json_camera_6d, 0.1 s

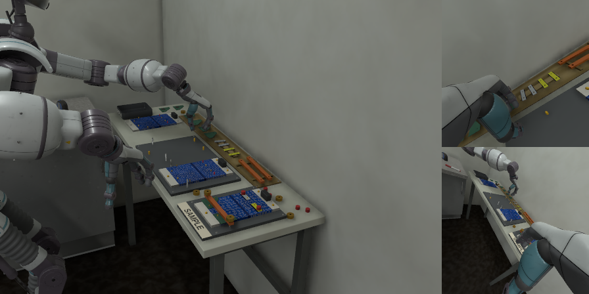R -255 120 1219, -2 90 43, 49 -36 79, 119, tips 21 -14 152, 30 130 154, 6 130 155. L -96 -91 1949, -8 91 40, -89 11 -44, 38, tips 21 -29 153, 30 -87 154, 6 -87 155. Base. Camera 824, 2 -91 -42
{"right": {"position": [-0.255, 0.120, 1.219], "rotation": [-0.870, -0.227, 0.438, 0.493, -0.364, 0.790], "gripper": 0.119, "thumb": [0.021, -0.014, 0.152], "index": [0.030, 0.130, 0.154], "middle": [0.006, 0.130, 0.155]}, "left": {"position": [-0.096, -0.091, 1.949], "rotation": [0.443, 0.389, -0.808, -0.893, 0.111, -0.436], "gripper": 0.038, "thumb": [0.021, -0.029, 0.153], "index": [0.030, -0.087, 0.154], "middle": [0.006, -0.087, 0.155]}, "base": [0.000, 0.000, 0.000]}

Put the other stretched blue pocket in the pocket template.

{"right": {"position": [-0.255, 0.120, 1.219], "rotation": [-0.870, -0.227, 0.438, 0.493, -0.362, 0.791], "gripper": 0.119, "thumb": [0.021, -0.014, 0.152], "index": [0.030, 0.130, 0.154], "middle": [0.006, 0.130, 0.155]}, "left": {"position": [-0.116, -0.110, 1.992], "rotation": [0.447, 0.387, -0.806, -0.891, 0.118, -0.438], "gripper": 0.038, "thumb": [0.021, -0.029, 0.153], "index": [0.030, -0.087, 0.154], "middle": [0.006, -0.087, 0.154]}, "base": [0.000, 0.000, 0.000]}
